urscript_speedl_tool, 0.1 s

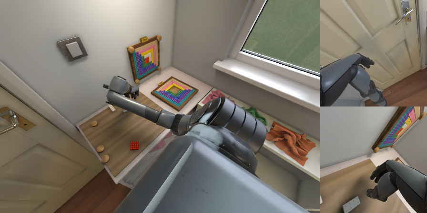R -184 569 524, -6 100 -5, 35 7 94, 29, tips 17 24 124, 26 69 125, 6 70 125, -13 40 66. L -643 404 -155, 0 100 0, 77 0 -64, 96, tips 17 13 122, 29 -106 123, 6 -107 125, -18 -107 121. Base. Head -50 51. Camera 640, 0 78 63, 100 0 0

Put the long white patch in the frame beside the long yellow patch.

speedl(in_tool([0.138, -0.143, 0.018, -0.16, 0.09, 0.67]), a=5) # right
rq_move(178) # right
set_thumb([0.000, 0.000, 0.000]) # right
set_index([0.000, 0.000, 0.000]) # right
set_middle([0.000, 0.000, 0.000]) # right
set_ring([0.000, 0.000, 0.000]) # right
speedl(in_tool([0.000, 0.000, 0.000, 0.00, 0.00, 0.00]), a=5) # left
rq_move(0) # left
set_thumb([0.000, 0.000, 0.000]) # left
set_index([0.000, 0.000, 0.000]) # left
set_middle([0.000, 0.000, 0.000]) # left
set_ring([0.000, 0.000, 0.000]) # left
set_base([0.000, 0.000, 0.00])
set_head([0.00, 0.00])
